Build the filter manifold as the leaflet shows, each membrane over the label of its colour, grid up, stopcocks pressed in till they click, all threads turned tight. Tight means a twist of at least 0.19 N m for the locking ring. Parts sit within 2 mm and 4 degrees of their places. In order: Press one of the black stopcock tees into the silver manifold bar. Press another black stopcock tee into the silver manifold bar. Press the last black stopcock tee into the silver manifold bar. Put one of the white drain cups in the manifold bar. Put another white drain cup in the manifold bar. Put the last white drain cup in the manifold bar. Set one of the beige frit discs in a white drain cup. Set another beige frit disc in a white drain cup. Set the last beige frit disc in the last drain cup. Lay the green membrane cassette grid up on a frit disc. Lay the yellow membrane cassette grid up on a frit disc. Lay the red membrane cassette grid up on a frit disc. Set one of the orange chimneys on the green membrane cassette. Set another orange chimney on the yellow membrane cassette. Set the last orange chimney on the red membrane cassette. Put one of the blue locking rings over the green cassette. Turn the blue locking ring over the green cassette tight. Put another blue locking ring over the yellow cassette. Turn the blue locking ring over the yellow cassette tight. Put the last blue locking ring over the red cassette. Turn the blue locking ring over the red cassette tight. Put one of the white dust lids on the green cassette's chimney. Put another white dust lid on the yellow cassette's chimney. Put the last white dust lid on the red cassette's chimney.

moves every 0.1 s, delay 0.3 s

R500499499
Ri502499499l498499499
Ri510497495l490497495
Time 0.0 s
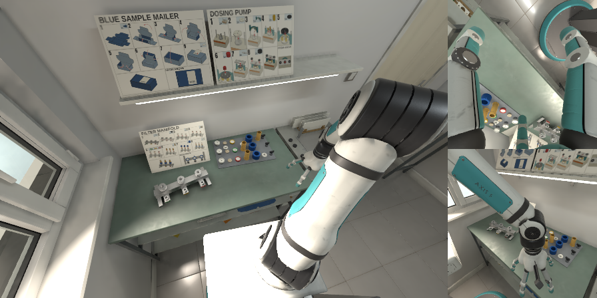C548 R609671364500600500402500482158t500410647i585472647m553573647r447573647l415472647e568538303

Ri519494489l481494489
Ri518494489l482494489
Ri516495489l484495489
Ri511496491l489496491
Ri507498494l493498494
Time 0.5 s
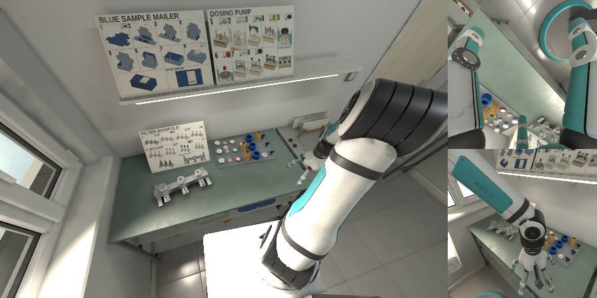C548 R609671364500600500402500482158t500410647i598468640m553573647r447573647l402468640e568538303

hold
hold
R496499494t500504500m498497500r502497500
R491500486t500507500m496494500r504494500
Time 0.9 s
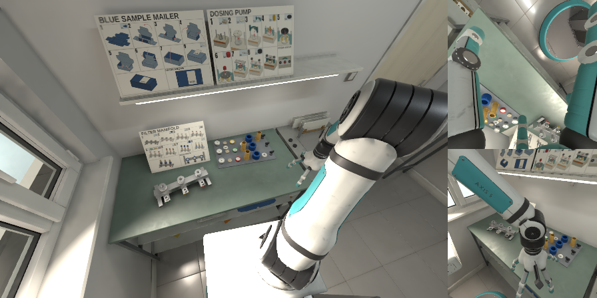C548 R609671364500600500402500482158t500410647i612464630m553573647r447573647l388464630e568538303

R484499476t500510500m494492500r506492500
R478499468t500510500m494492500r506492500
R476499464t500508500m494492500r506492500
R476500464t500506500m494492500r506492500
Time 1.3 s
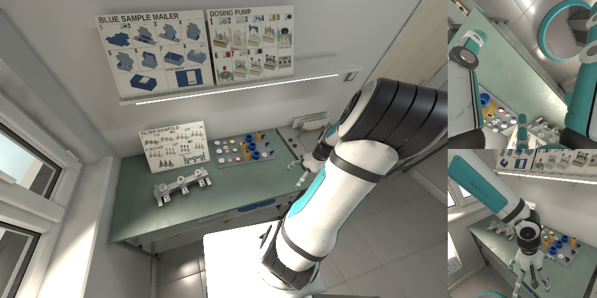C548 R606671359500600500402500482149t500418647i612464629m548567647r452567647l388464629e565536299

R480500470t500505500m494491500r506491500
R486500478t500506500m494491500r506491500
R492500488t500507500m494491500r506491500
Rt500507500m493491500r507491500
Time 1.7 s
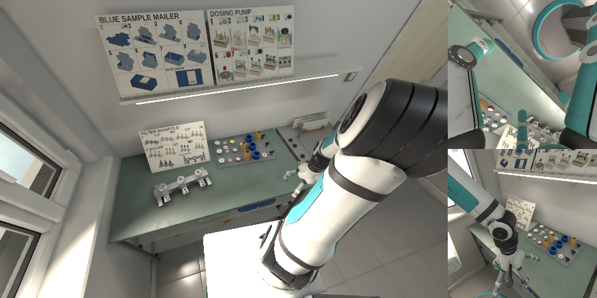C548 R597671346500600500402500482128t500426647i612464629m542558647r458558647l388464629e560532292

R500500499t500508500m493491500r507491500
Rt500508500m493491500r507491500
Rt500508500m493491500r507491500
Rt500508500m493491500r507491500
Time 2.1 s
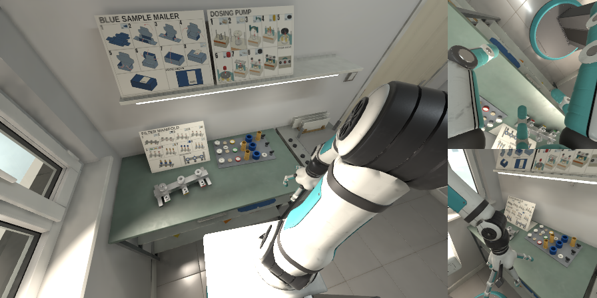C548 R594671342500600500402500482105t500435647i612464629m534547647r466547647l388464629e557531287

Rt500509500m493491500r507491500
Rt500510500m493490500r507490500 B501497501
Rt500510500m493490500r507490500 B505489502
Rt500510499m493490499r507490499 B510478504
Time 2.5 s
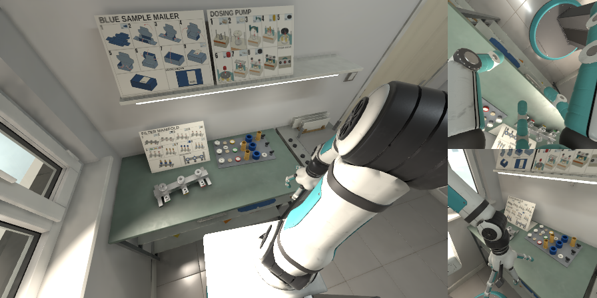C548 R594671341500600500402500482080t500445647i612464629m526536647r474536647l388464629e557531287

Rt500511499m493490499r507490499 B514467506
Rt500511500m497495500r503495500 B518458508
Rt500511500m497496500r503496500 B522450509
Rt500511500m497496500r503496500 B524445510
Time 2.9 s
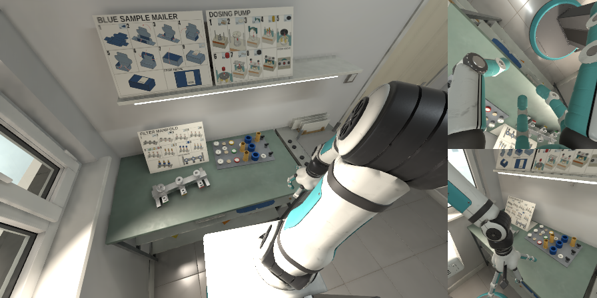C548 R595670342500600500402500482052t500458647i612464629m518524647r482524647l388464629e557530287

Rt500511500 B526442511
Rt500502499m498497499r502497499 B527440512
R500499500t500504498i496501503m496495498r504495498l504501503 B526441512
Rt500502500i501500500m499500500r501500500l499500500 B524443511
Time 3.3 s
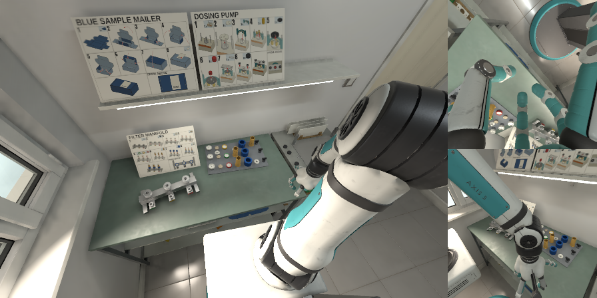C548 R594671341500600500402500482033t500472647i612464629m514519647r486519647l388464629e555531285

Rt500501500i501500499m500499500r500499500l499500499 B522448510
Rt500503499i499500502m499498499r501498499l501500502 B520455508
Rt500501501i501500499m501502501r499502501l499500499 B516463507
Rt500500501i501500500m500501500r500501500l499500500 B512473505
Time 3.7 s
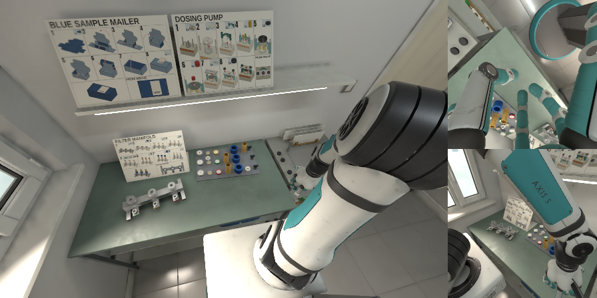C548 R594671341500600500402500482025t500477646i612464630m511516646r489516646l388464630e554531285

Rt500503499i498500502m499498499r501498499l502500502 B507483503
Rt500501500i501499499m501501500r499501500l499499499
hold
Rt500499501m502502501r498502501
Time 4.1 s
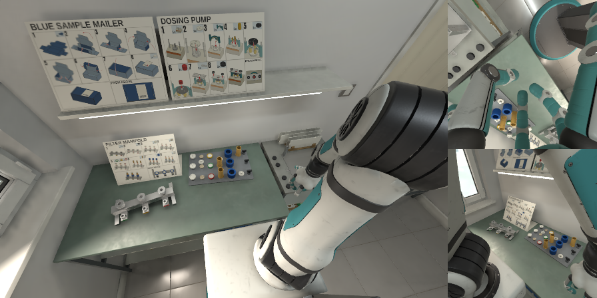C548 R593671341500600500402500482024t500478646i612464630m511516646r489516646l388464630e555531286

hold
hold
hold
hold
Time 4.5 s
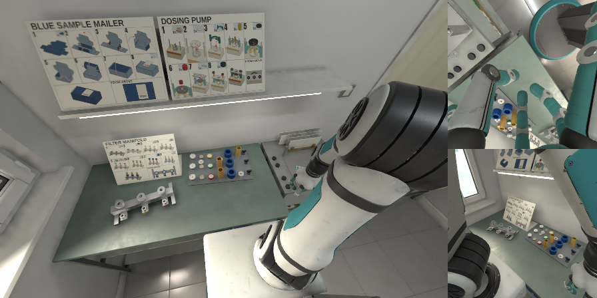C548 R594671342500600500402500482026t500479646i613463629m512517646r488517646l387463629e557530287

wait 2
R500501499
R500506500e500506500
R500513500e500514499
R500518500e499520499
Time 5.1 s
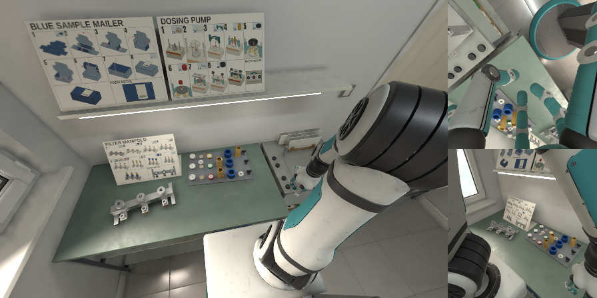C548 R594671341500600500402500482027t500479646i613463629m513517646r487517646l387463629e557531287

R500523499e501522501
R501526499e503522504
R501523499e502521503
R500520500e500520500
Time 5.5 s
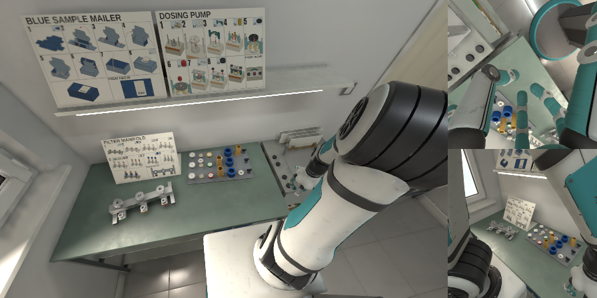C548 R594671341500600500402500482027t500479646i613463629m513517646r487517646l387463629e557531287

R500519500e499520499
R500520499e500521500
R500520499e500520500
R500520500e500520500
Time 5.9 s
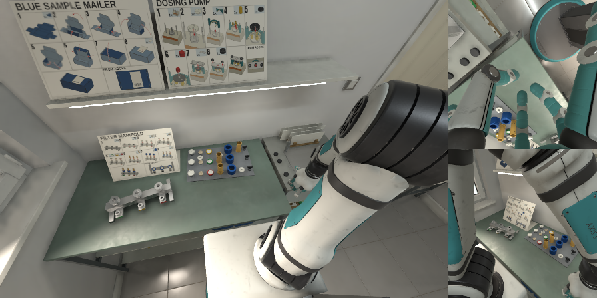C548 R594673341500600500402500482027t500479646i613463629m513517646r487517646l387463629e558532288

R500519500e500520500
R500519500e499520499
R500520499e500521500
R500519499e499520499
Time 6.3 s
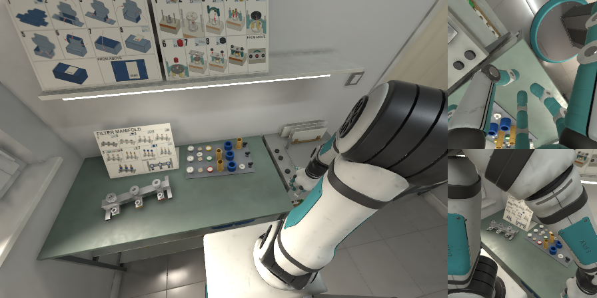C548 R594673341500600500402500482027t500479646i613463629m513517646r487517646l387463629e558531289

R500519500e500520499
R500517500e499520498
R500513500e497518495
R501506499e497511496
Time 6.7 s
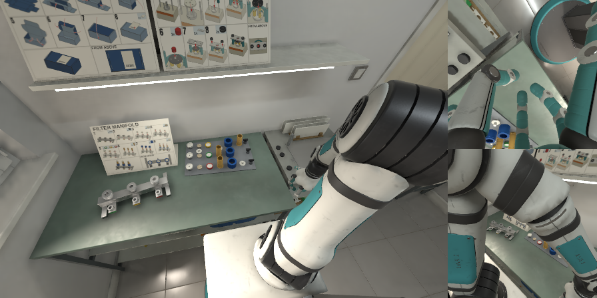C548 R594673341500600500402500482027t500479646i613463629m513517646r487517646l387463629e558531288

hold
hold
hold
hold
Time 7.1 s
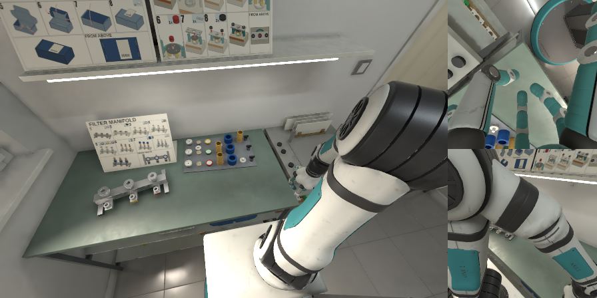C548 R594671341500600500402500482027t500479646i613463629m513517646r487517646l387463629e557531287

R495500509500504500500
R490500520500508500500
R485500531500512500500
R482500539500515500500
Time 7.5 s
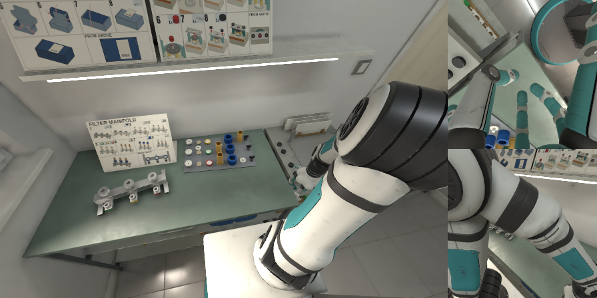C548 R594671341500600500402500482027t500479646i613463629m513517646r487517646l387463629e557531287

R480500545500517500500
R479500547501518500500
R478500547501518501500
R478500547501518501500
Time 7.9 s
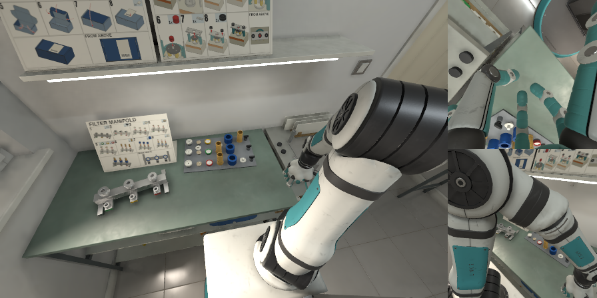C548 R587671356500600499400500502027t500479646i613463629m513517646r487517646l387463629e558533297

R478500547501519500500
R478500547500519500500
R478500547501519501500
R478500547501518501500
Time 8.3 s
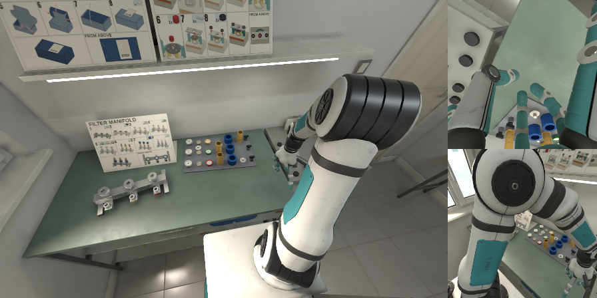C548 R579671374500600499403500526027t500479646i613463629m513517646r487517646l387463629e557536306

R479499546501518500500
R479499546501519500500
R478500546501519500500
R478500547501518500500
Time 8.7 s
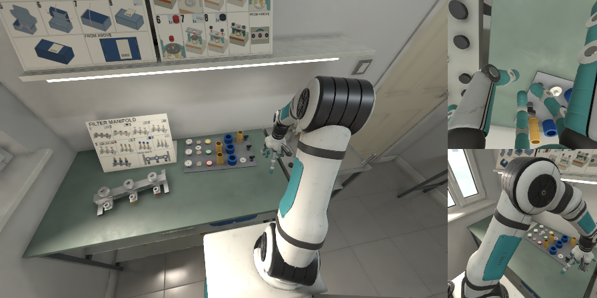C548 R569671395500600499414500552027t500479646i613463629m513517646r487517646l387463629e555543319

R478499547501518501500
R479499547501518501500
R479500546501519500500
R479500546500518500500
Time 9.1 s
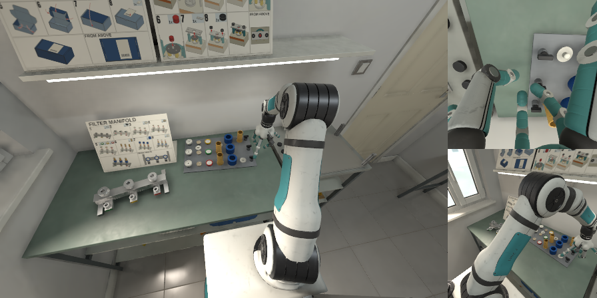C548 R559671416501600500432501573027t500479646i613463629m513517646r487517646l387463629e552552331

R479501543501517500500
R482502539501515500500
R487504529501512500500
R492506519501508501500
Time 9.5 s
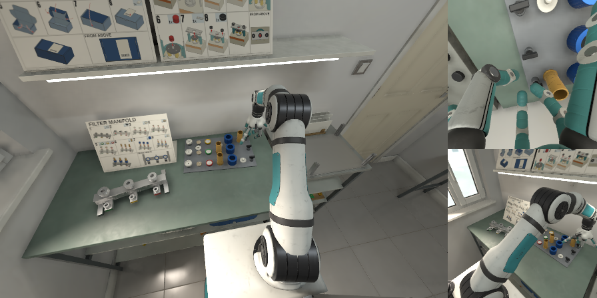C548 R550671436500600499455501589027t500479646i613463629m513517646r487517646l387463629e548566344

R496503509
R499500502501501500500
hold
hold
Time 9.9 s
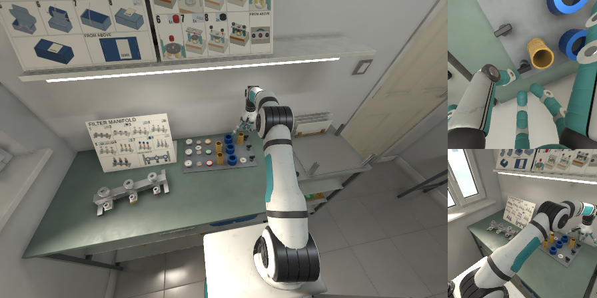C548 R543674449500600499472501596027t500479646i613463629m513517646r487517646l387463629e545581352

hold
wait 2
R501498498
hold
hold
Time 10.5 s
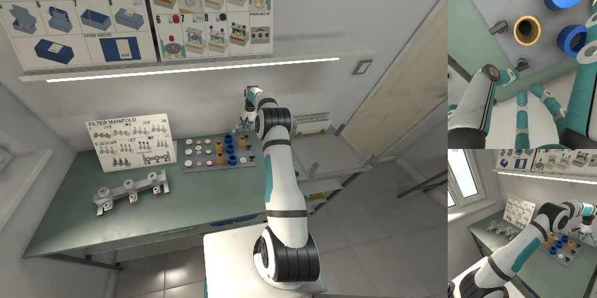C548 R543674450500600500473500596027t500479646i613463629m513517646r487517646l387463629e545582352

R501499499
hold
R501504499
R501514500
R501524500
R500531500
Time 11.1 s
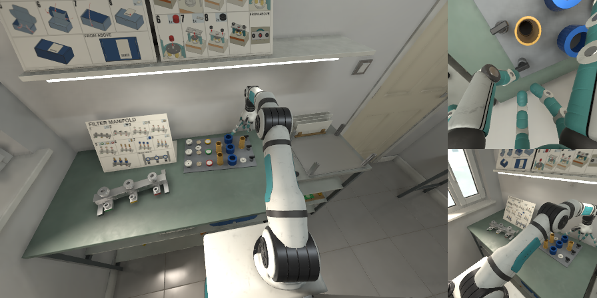C548 R543674450500600500473500596027t500479646i613463629m513517646r487517646l387463629e545582352

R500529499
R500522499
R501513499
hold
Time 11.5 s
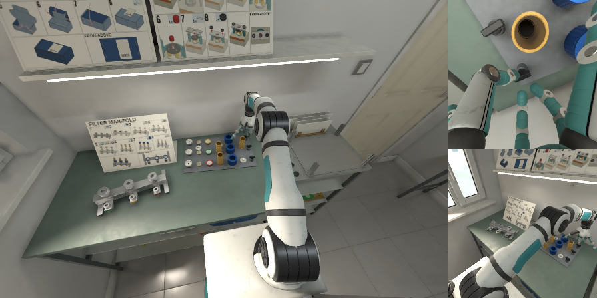C548 R543685450500600500473500596027t500479646i613463629m513517646r487517646l387463629e545587354

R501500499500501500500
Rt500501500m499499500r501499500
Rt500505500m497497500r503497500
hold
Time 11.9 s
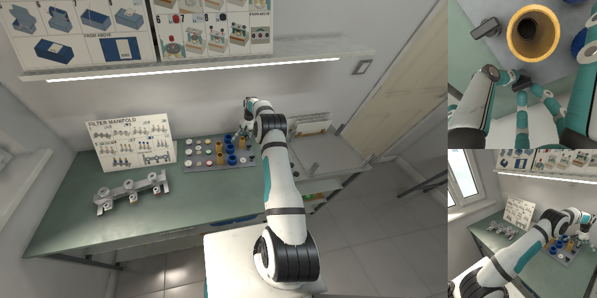C548 R543690450500600500473500596027t500479646i613463629m513517646r487517646l387463629e545590355

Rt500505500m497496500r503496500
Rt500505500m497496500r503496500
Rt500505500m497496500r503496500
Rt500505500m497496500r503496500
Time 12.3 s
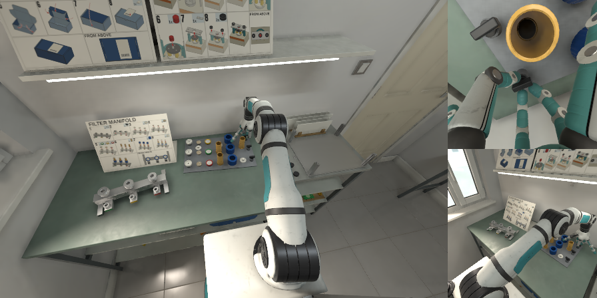C548 R543690450500600500474500597019t500483646i613463629m510514646r490514646l387463629e545590355

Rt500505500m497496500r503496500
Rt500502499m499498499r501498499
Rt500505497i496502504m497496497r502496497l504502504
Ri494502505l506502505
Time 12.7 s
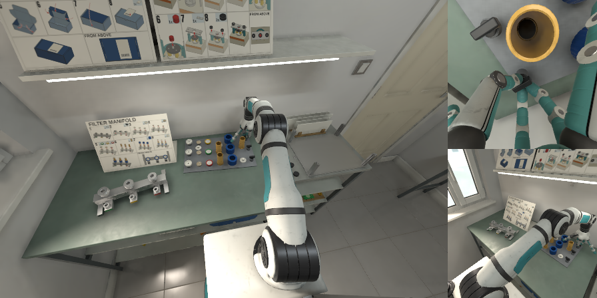C548 R543690450500600500474500597010t500488647i613463629m508511647r492511647l387463629e545590355

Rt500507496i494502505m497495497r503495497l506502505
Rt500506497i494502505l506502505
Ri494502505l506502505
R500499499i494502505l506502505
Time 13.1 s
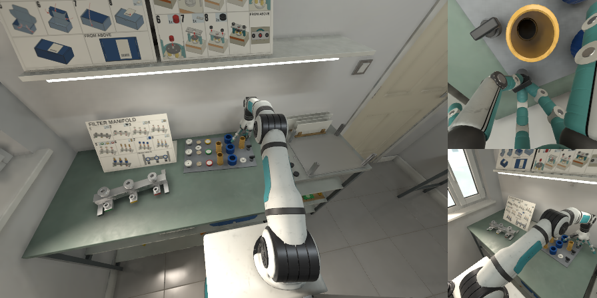C548 R543690450500600500474500597009t500488647i608465633m507511647r493510647l392465633e545590355

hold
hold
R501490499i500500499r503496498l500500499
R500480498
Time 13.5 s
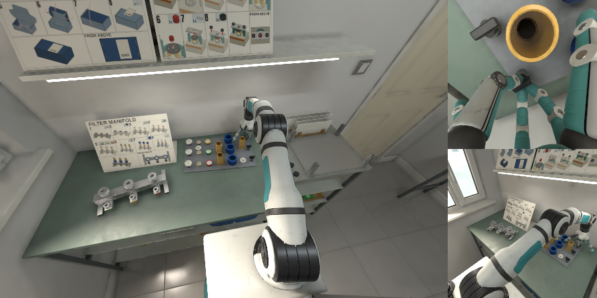C548 R543690450500600500474500597009t500488647i602467639m507510647r493510647l398467639e545590355

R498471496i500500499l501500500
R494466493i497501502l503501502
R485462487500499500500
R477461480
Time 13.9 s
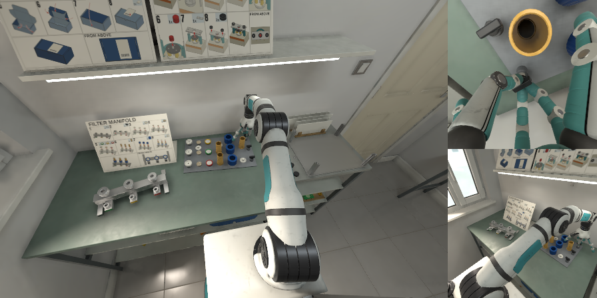C548 R543685450500600500474500597009t500488647i601467638m507510647r493510647l399467638e545588354

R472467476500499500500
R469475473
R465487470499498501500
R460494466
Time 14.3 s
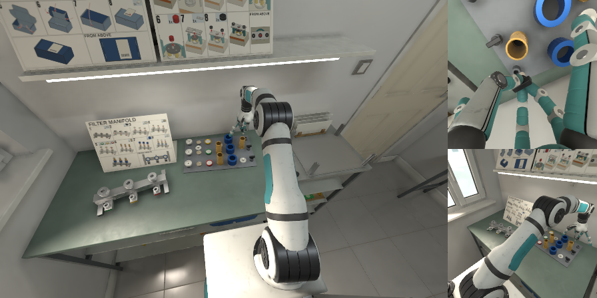C548 R534668443500600501473499596009t500488647i598468641m507510647r493510647l402468641e541571346

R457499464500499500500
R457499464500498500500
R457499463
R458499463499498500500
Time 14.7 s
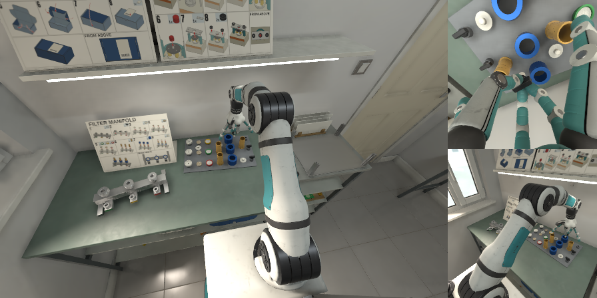C548 R519665431500600500471500596009t500488647i598468641m507510647r493510647l402468641e536562339

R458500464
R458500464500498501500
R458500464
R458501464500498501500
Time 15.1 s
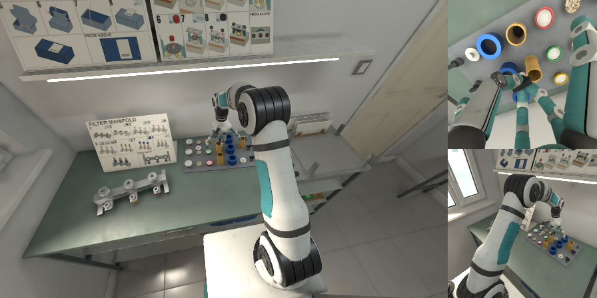C548 R500665415501600500468500595009t500488647i598468641m507510647r493510647l402468641e529554331

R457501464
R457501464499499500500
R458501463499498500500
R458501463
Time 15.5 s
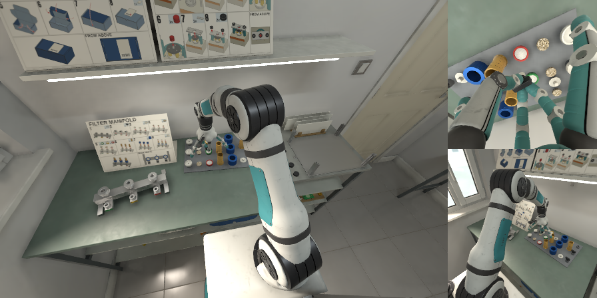C548 R482666400500600500466500594009t500488647i598468641m507510647r493510647l402468641e522550323

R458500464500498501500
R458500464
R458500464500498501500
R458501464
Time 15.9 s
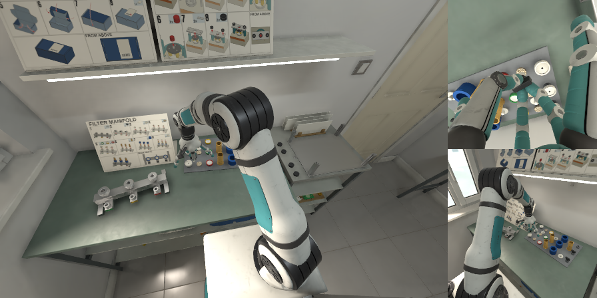C548 R463666384500600500464500593009t500488647i598468641m507510647r493510647l402468641e515548316

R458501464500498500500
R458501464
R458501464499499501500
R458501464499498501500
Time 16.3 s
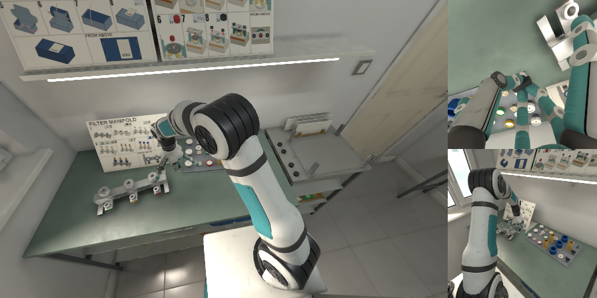C548 R444667369500600500462500592009t500488647i598468641m507510647r493510647l402468641e507548311

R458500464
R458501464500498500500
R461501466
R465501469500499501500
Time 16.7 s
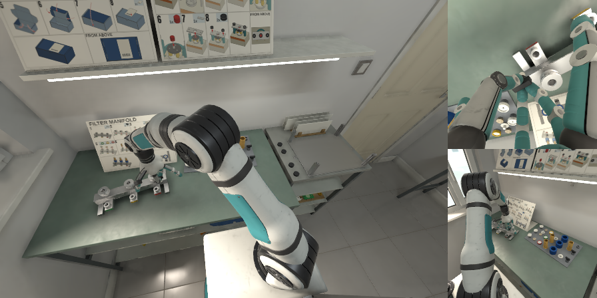C548 R425668353500600500459500591009t500488647i598468641m507510647r493510647l402468641e499551305

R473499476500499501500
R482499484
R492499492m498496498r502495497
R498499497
